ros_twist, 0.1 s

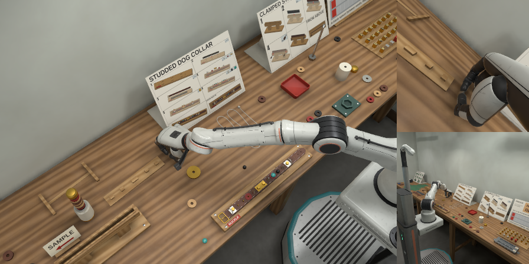R 765 521 12, 8 2 -100, 99 14 8, 0, tips 25 51 155, 27 78 157, 9 64 89, -14 60 80, -31 59 73. Base. Camera 135 929 1361, 40 -36 -85, -67 -74 0

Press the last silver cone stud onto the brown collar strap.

twist: {linear: {x: -0.012, y: -0.001, z: 0.114}, angular: {x: 0.00, y: 0.00, z: 0.00}}
gripper: {position: 0.000}
thumb: {thumb_x: 0.000, thumb_y: 0.000, thumb_z: 0.000}
index: {index_x: 0.000, index_y: 0.000, index_z: 0.000}
middle: {middle_x: 0.000, middle_y: 0.000, middle_z: 0.000}
ring: {ring_x: 0.000, ring_y: 0.000, ring_z: 0.000}
little: {little_x: 0.000, little_y: 0.000, little_z: 0.000}
cmd_vel: {linear: {x: 0.000, y: 0.000}, angular: {z: 0.00}}
